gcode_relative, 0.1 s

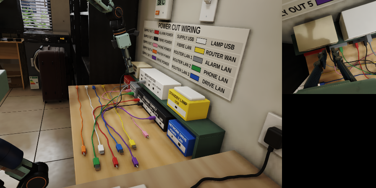R 627 297 886, 33 -1 -94, -1 -100 0, 20. Camera 307 -653 1129, 36 86 -36, 93 -36 8

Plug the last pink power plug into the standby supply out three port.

G91 G1 X-8.1 Y-13.4 Z9.7 A0.0 B0.0 C-2.7 S20.0
